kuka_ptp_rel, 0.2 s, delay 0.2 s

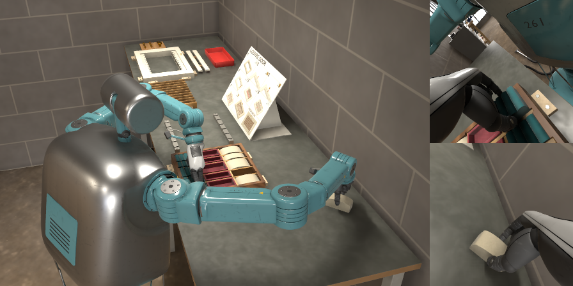R joints 113 59 -103 70 99 -49 -6, 663 -425 38, 0 -1 -100, 97 25 -1, 22, tips 15 21 125, 15 71 126, 7 44 74. L joints 108 19 -88 114 110 -59 -29, 351 -49 65, 2 1 -100, 48 88 2, 30, tips 15 -15 124, 15 -76 125, 6 -45 63. Torso joints 176. Base. Camera -452 -1002 978, 59 62 -52, 72 -69 -2

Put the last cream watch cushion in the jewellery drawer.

R: PTP_REL {A1 1.69, A2 0.30, A3 0.85, A4 3.19, A5 -0.17, A6 -2.41, A7 0.70}
R: GRIP(5.5)
R: SET_thumb({thumb_x 0.5, thumb_y 4.1, thumb_z -0.6})
R: SET_index({index_x 0.3, index_y -3.3, index_z -0.5})
R: SET_middle({middle_x 0.0, middle_y 0.0, middle_z -1.0})
L: GRIP(34.6)
L: SET_thumb({thumb_x -0.1, thumb_y 2.1, thumb_z 0.1})
L: SET_index({index_x -0.1, index_y -2.2, index_z 0.2})
